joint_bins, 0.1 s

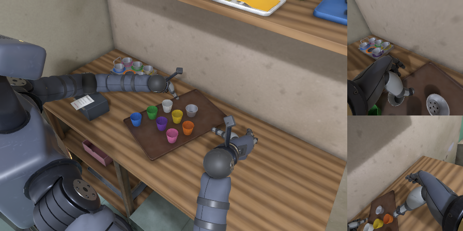R joints 33 60 -16 121 -127 61 -78, 576 -253 267, 45 76 -47, 81 -57 -14, 96, tips 15 -12 123, 21 106 124, 4 106 125, -13 107 122, -28 104 102. L joints 59 24 -61 86 13 -96 125, 684 174 86, 49 -16 -86, -34 -94 -1, 45, tips 15 -6 124, 15 -87 125, 6 -43 74, -10 -40 66, -22 -39 60. Torso joints 683. Base. Camera 92 -531 863, 45 53 -71, 78 -62 3

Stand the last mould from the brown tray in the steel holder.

128 128 128 128 128 128 128 255 128 128 128 128 128 128 128 128 128 128 128 128 128 128 128 131 120 125 121 130 135 122 118 128 128 128 128 128 128 128 128 128 128 128 128 128 128 128 128 128 128 128
